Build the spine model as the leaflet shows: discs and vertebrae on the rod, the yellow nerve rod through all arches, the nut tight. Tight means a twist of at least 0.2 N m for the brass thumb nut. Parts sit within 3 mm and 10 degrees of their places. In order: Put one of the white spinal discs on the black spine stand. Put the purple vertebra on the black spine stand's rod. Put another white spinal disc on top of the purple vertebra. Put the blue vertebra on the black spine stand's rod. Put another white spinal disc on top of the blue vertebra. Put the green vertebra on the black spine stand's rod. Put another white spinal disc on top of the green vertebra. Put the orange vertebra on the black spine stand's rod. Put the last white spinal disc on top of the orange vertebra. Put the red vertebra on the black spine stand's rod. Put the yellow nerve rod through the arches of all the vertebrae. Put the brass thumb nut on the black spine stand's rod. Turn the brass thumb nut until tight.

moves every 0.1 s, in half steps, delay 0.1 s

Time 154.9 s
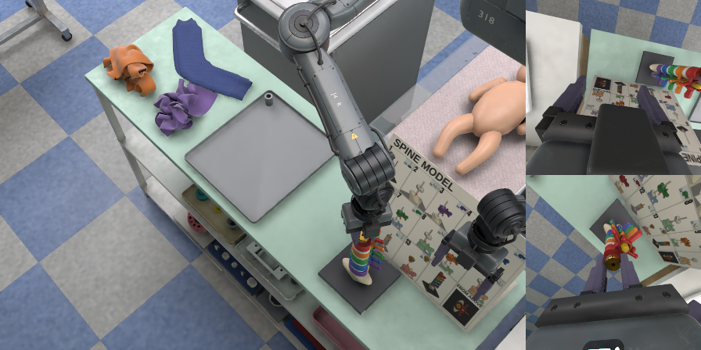C559 R534813397500600500600500497027e504717458 L578806368478596480432500573094e663782423

R498500502500544500500
hold
hold
R500500502500500500514
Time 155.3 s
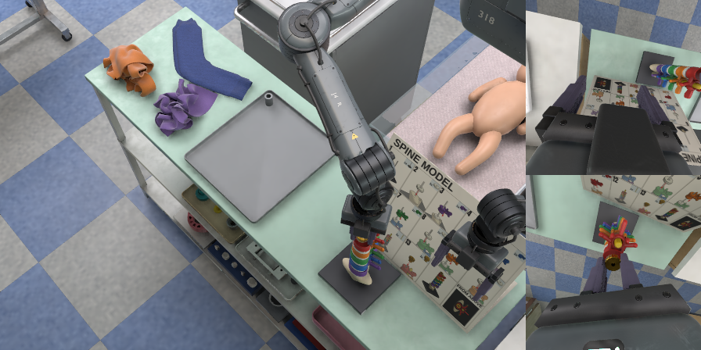C559 R534813397500600500594500467027e504716458 L579806368478596480432500573094e663782423

R500500502500500500508
hold
hold
hold
R500500500
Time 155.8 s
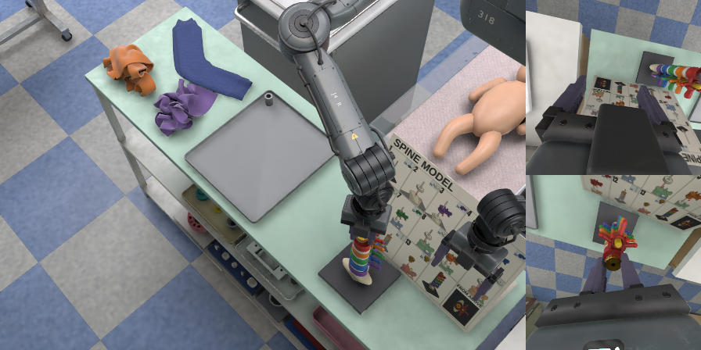C559 R533813397500600500594500466035e504716458 L578806368478596480432500573094e663782423

R500500498500490500500
R500500498500450500500
R500498500500406500500
R500498500500386500500e503464484
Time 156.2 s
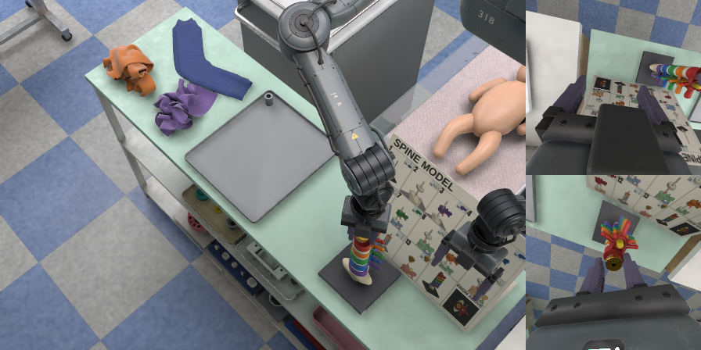C559 R533813397500600500600500492035e504714457 L578806368478596480432500573094e663782423

R500500500500384500500
R500500500500382500500
R500500500500382500500e507468484
R502500500500384500500
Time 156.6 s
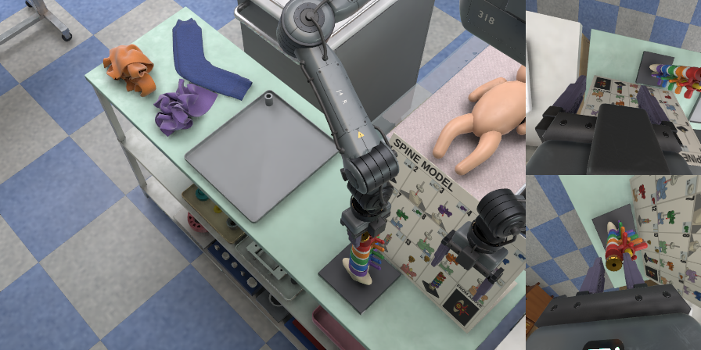C559 R533813397500600500576500564035e505708455 L578806368478596480432500573094e663782423

R502498500500384500500e511464481
R500498500500384500500
R498500500500382500500e515460481
R500502500500382500500
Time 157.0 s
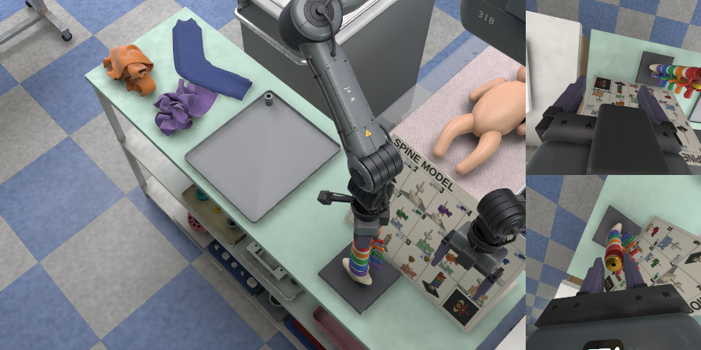C559 R533813397500600500498500600035e507700451 L578806368478596480432500573094e663782423

R500500500500384500500
R500500500500384500500
R500498500500384500500e510484491
R500498500500382498500e498496502
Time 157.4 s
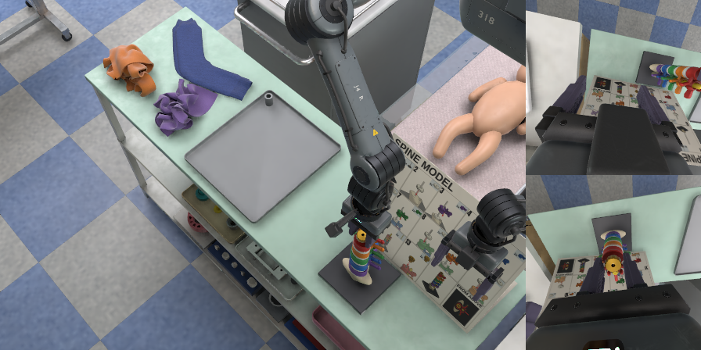C559 R533813397500600500421500561035e511693447 L578806368478596480432500573094e663782423

R500500500500384498500e498504502
R500500500500384500500e500504500
R500500500500382500500e502498498
R500502500500382500500e502496498
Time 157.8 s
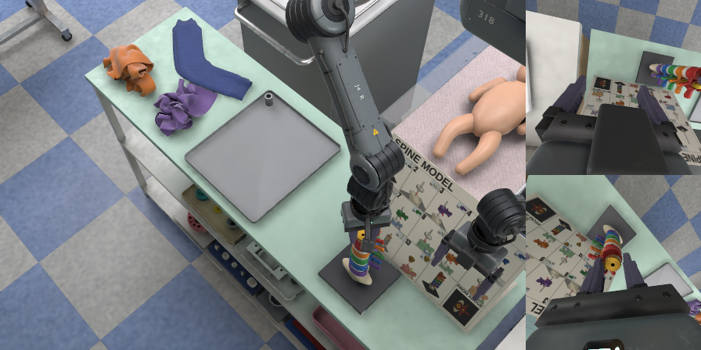C559 R533813397500600500406500467035e511692447 L578806368478596480432500573094e663782423

R500500500500382500500e500498500
R500500500500384500500e494502504
R500500500500384500500
R500500500500382500500
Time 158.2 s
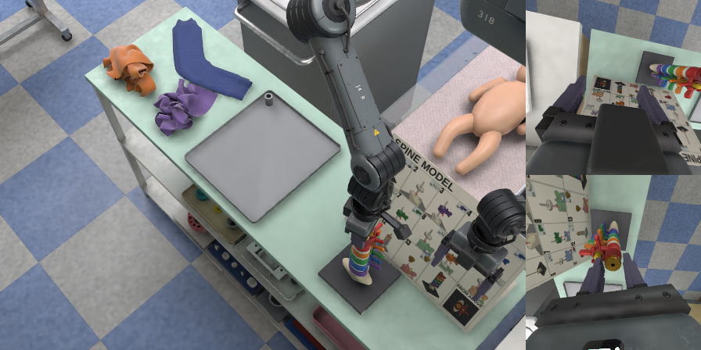C559 R533813397500600500467500406035e512691447 L578806368478596480432500573094e663782423

R500500500500390500481
R500498500500432500500
hold
hold
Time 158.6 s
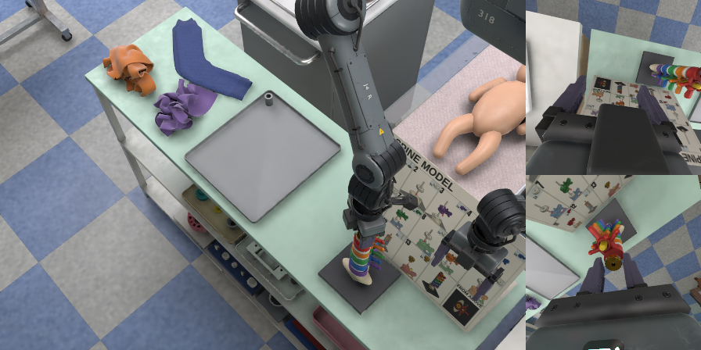C559 R533813397500600500530500404028e516687444 L578806368478596480432500573094e664782423

hold
hold
R500500500500508498500e492506506
R500500500500548498500e469534524
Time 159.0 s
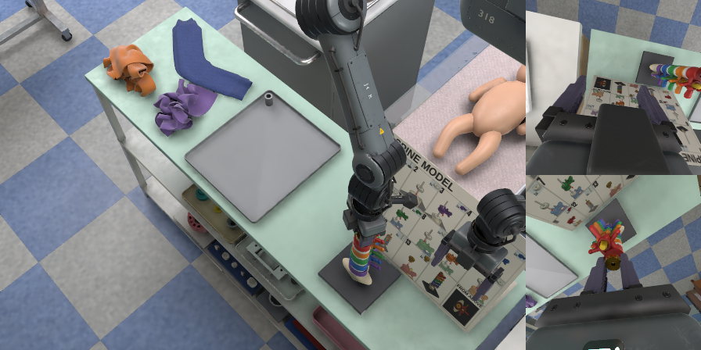C559 R533813397500600500529500404027e515687444 L578806368478596480432500573094e664782423

R500500500500594500500
R500500500500614500500
R500500500500618500500
R500500500500618500500
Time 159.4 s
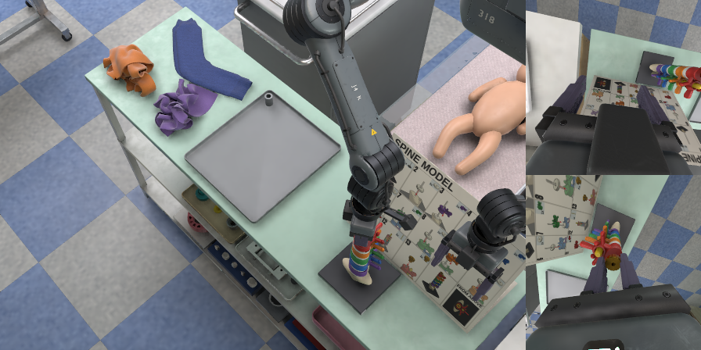C559 R533813397500600500461500408027e510695449 L578806368478596480432500573094e664782423

R500500498500616500500
R500500498500616500500
R500500498500616500500
R500500498500618500500
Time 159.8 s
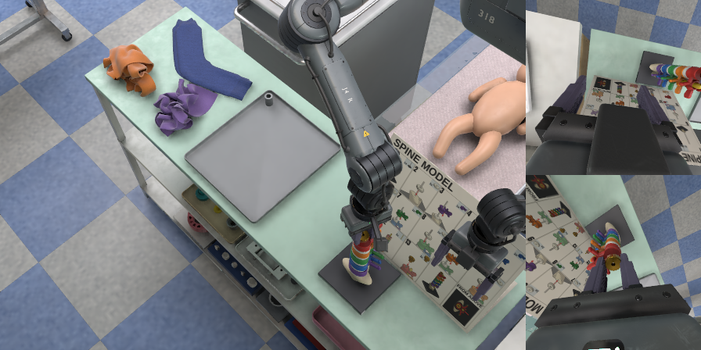C559 R534813398500600500404500472027e506703453 L578806368478596480432500573094e664782423

R500500498500618500500
R498500498500616500500e496522508
R498500498500616500500
R498500498500618502500
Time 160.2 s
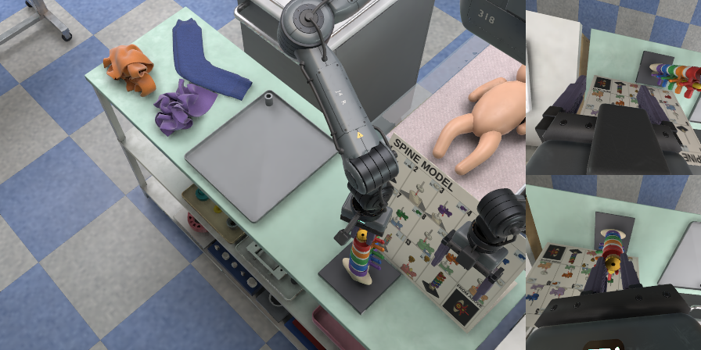C559 R534813398501600501418500557027e505710456 L579806368479596480432500573094e664782423

R498500498500618502500
R498500498500616502500e500526508
R498500498500616500500e500514504
R498500500500618500500e500498498
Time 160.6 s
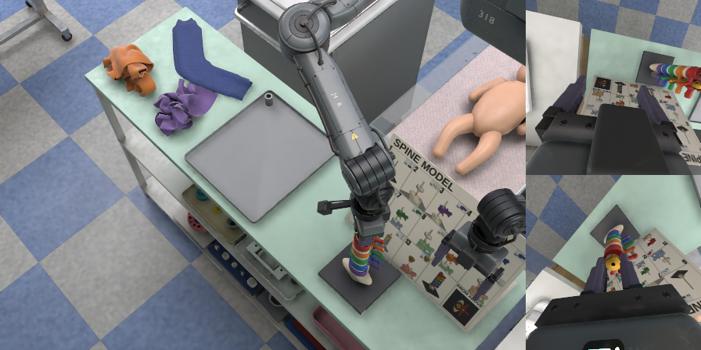C559 R534813397500600500493500600027e504717458 L579806368479596480432500573094e663782423

R498502500500618500500e500500500
R498502500500618500500e500500500
R498502500500618500500e500502500
R498502500502618500500e502498496
